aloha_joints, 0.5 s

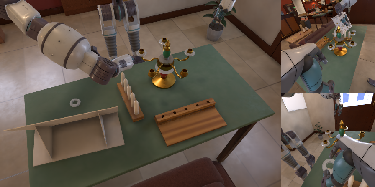R joints 94 43 -108 88 138 -77 -56, 524 -154 209, -62 -9 -78, -14 99 0, 28, tips 24 24 138, 24 91 139, 9 55 79. L joints 89 103 -98 119 122 -47 -37, 388 447 263, -22 -26 -94, -78 63 0, 40, tips 22 -16 146, 22 -99 147, 8 -54 93. Torso joints 550. Base. Camera 1267 -291 941, -58 20 -79, 32 95 0
[1.553, 1.790, -1.717, 2.078, 2.136, -0.825, -0.638, 0.34, 0.022, -0.016, 0.146, 0.022, -0.099, 0.147, 0.008, -0.054, 0.093, 1.635, 0.756, -1.879, 1.530, 2.417, -1.344, -0.975, 0.24, 0.024, 0.024, 0.138, 0.024, 0.091, 0.139, 0.009, 0.055, 0.079, 0.550, 0.000, 0.000, 0.000]

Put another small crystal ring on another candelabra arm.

[1.553, 1.790, -1.718, 2.078, 2.137, -0.824, -0.639, 0.34, 0.022, -0.016, 0.146, 0.022, -0.100, 0.148, 0.008, -0.054, 0.093, 1.643, 0.537, -1.840, 1.382, 2.469, -1.346, -0.899, 0.11, 0.024, 0.034, 0.136, 0.025, 0.082, 0.137, 0.009, 0.055, 0.080, 0.550, 0.000, 0.000, 0.000]
